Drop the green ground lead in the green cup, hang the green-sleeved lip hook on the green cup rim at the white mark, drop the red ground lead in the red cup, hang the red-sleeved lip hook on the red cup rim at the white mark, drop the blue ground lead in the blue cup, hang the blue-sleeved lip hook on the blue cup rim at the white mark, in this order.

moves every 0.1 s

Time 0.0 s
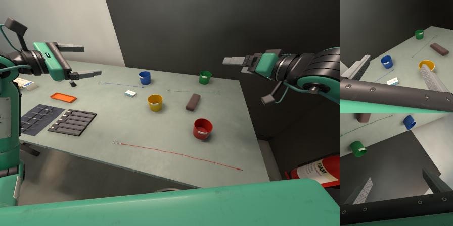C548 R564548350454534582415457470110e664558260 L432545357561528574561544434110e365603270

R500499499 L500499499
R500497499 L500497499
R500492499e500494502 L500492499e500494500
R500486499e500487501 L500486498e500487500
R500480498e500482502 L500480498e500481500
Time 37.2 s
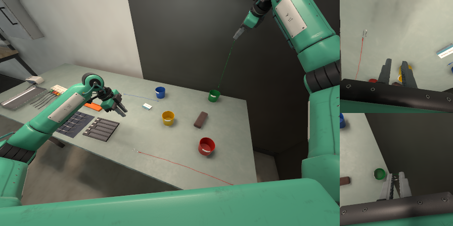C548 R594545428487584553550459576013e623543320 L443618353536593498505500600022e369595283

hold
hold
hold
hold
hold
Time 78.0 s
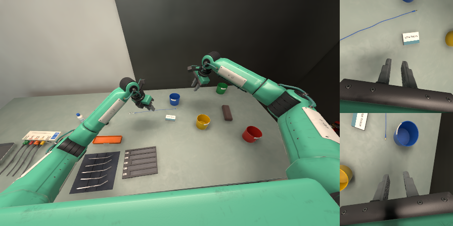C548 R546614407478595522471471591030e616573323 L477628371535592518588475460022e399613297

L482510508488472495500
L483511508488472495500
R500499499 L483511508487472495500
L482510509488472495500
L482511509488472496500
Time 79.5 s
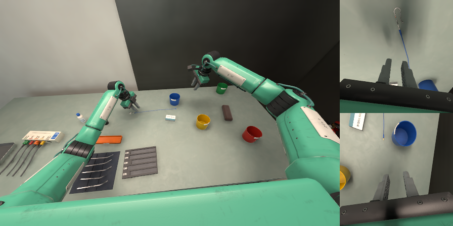C548 R546613408477595523471471591030e615573324 L448646389536593508522483596022e406619296

L481511511488473498500e511497508
L484511509490477499500
L487511507492481499500
L490511504494487499500
L494510502497492500500
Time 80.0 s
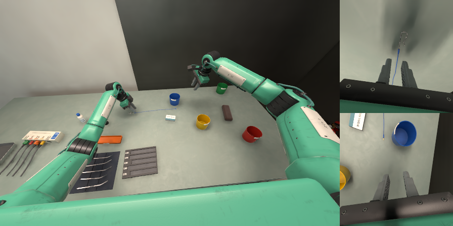C548 R546613408477595523471471591030e615573324 L441653394536593505486500599022e409618298

L497509501499496500500
L499507499
L500504499
L500502499
hold
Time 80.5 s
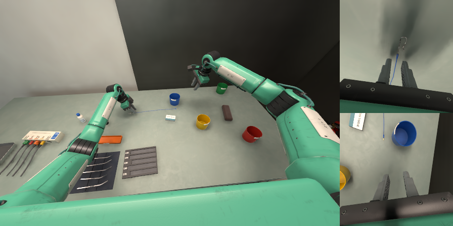C548 R546613408477595523471471591030e615573324 L440656394536593506484500599022e410619298

hold
hold
L500502499500499500500
L502507499500497501500
L502510499500496501500
L501511499
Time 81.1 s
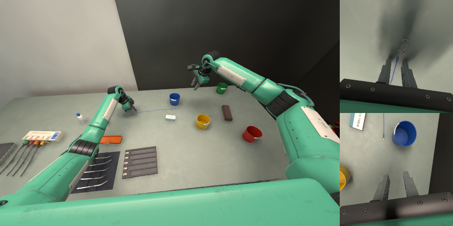C548 R546613408477595523471471591030e615573324 L441659394535594507480500598022e410620298

L500510499
L500507499
hold
L500506498
hold
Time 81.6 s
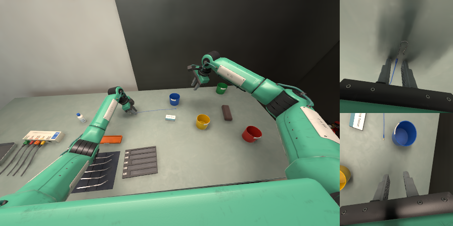C548 R546614409477595523471471591030e615573324 L441660395535593508480499598022e410620298

hold
hold
L500501499500500500496
L500502498
L500502498499500500496
L500502498499500500496
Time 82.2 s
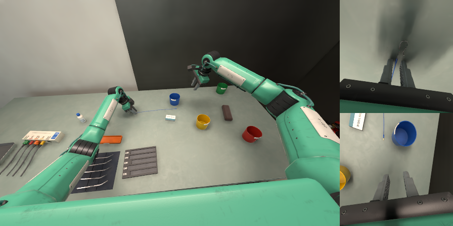C548 R546613409477595523471471591030e615573324 L441660395535594507480500598014e410620298

L501502498500500500496
L501502497500500500496
L501502497499500500497
L500502498499500500497
hold
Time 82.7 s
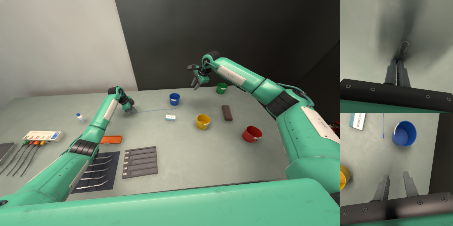C548 R546613408477595523471471591030e615573324 L441660395534594507480500598004e410620298

L500502498500500499497
hold
hold
L501497497
L502490498
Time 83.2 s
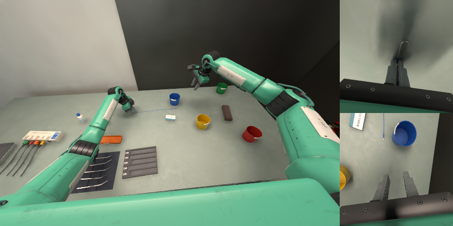C548 R546613408477595523471471591030e615573324 L441659394535593507480500598003e410620297

L509476500500502500505
L518464502502504500500
L532455504505509499500
L542450505507514498500
L549448506511520498500e520485520
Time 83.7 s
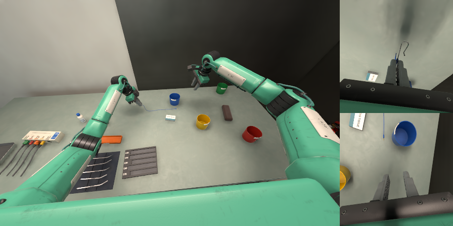C548 R546613408477595523471471591030e615573324 L456638396538592509496492600003e413615303

L553448507514525497500e523484519
L555448507517528497500
L554447507519529497500
L553448506520529497500
L553448506520529498500
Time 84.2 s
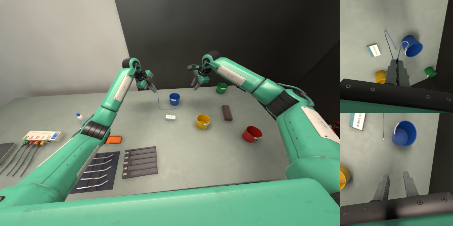C548 R546613408477595523471471591030e615573324 L485611400548586516544461581003e424605312

L553448507521528499500
L552447506522528499500e527472517
L546447506523527499500e526472515
L540447506524526500500
L534447507525526501500
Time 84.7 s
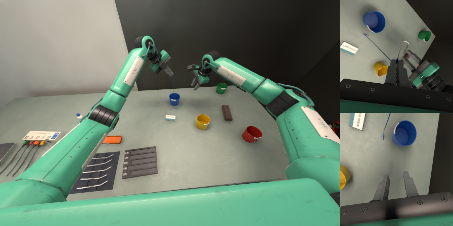C548 R546614408477595523471471591030e615573323 L510584404558578523573438527003e436590321

L526448509525525501500
L520448512525525501500
L514450514526524502500
L510456515527523502500
L504465515527522503500e510476504
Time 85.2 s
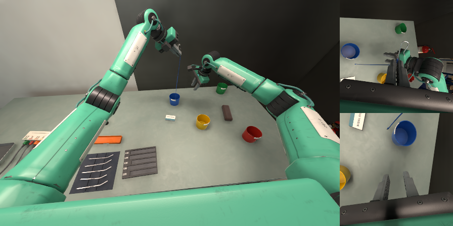C548 R546614408477595523471471591030e615573323 L519559412567569529574443464003e442572326

L498477515528522503500
L495487514529521504500
L492495514529520504500
L492498513530520505500
L493499512529518505500
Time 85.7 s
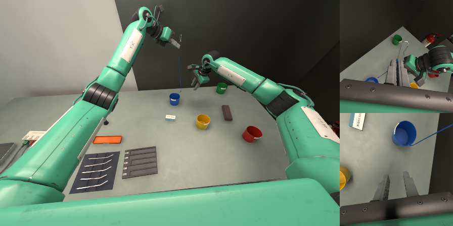C548 R546613408477595523471471591030e615573323 L517554420574557535553482417003e441568327

L494499510528517505500
L496499506525514504500
L497500503520511504500
L498499501514507503500
L499498499508504502500
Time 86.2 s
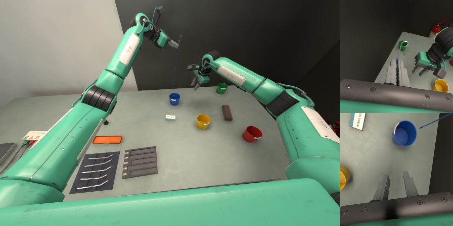C548 R546613408477595523471471591030e615573323 L516554423578549539535517408003e439571326

L499499498504502500500
hold
hold
hold
hold
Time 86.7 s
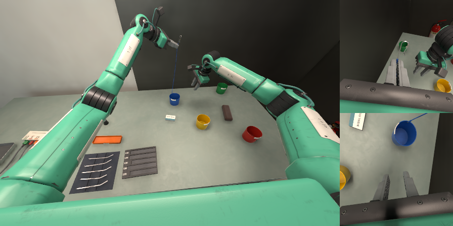C548 R546613408477595523471471591030e615573323 L516554423579548539534519408003e438572326

hold
L498498497
hold
hold
hold
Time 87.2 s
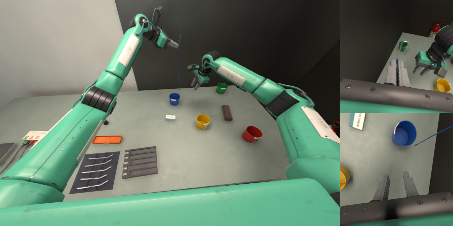C548 R546613408477595523471471591030e615573323 L516554423579548539534519408003e438572326

hold
hold
hold
hold
hold
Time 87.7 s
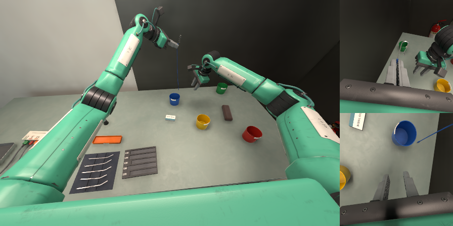C548 R546613408477595523471471591030e615573323 L516554423579548539534519408003e438572326

hold
L499504498
L499510498
L498520499e504513498
L498528498
